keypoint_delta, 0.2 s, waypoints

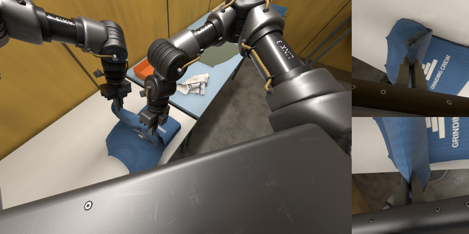R -97 449 190, -25 92 -31, 54 39 74, 7. L -263 449 310, -21 92 -33, 54 39 75, 7. Base. Head -15 60. Camera 1491, 0 87 50, 100 0 0

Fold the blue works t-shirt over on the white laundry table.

R489481486499499501494497494 L490481484498496493503499500 B500500500
